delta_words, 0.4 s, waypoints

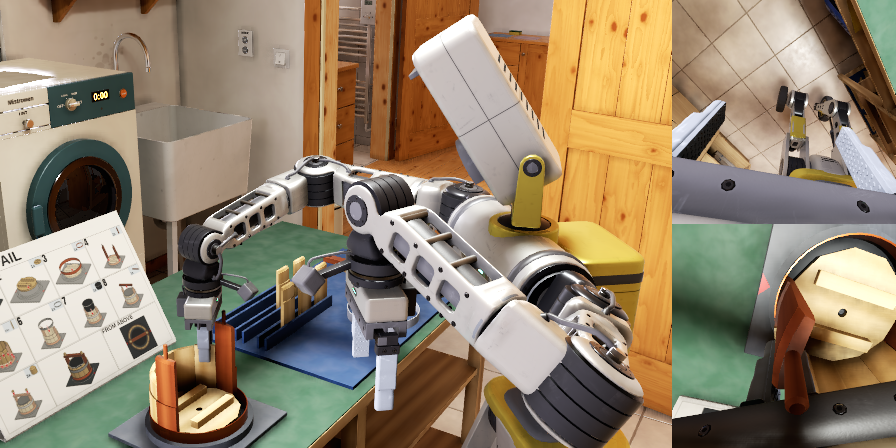R -217 712 1263, 0 100 0, -2 0 -100, 9. L 54 487 827, 0 100 0, -19 0 98, 110. Base. Camera 1638, 1 34 94, 100 -2 0

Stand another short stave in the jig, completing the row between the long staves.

R down 3 tipaway 1 open 17 L right 0 B500500500
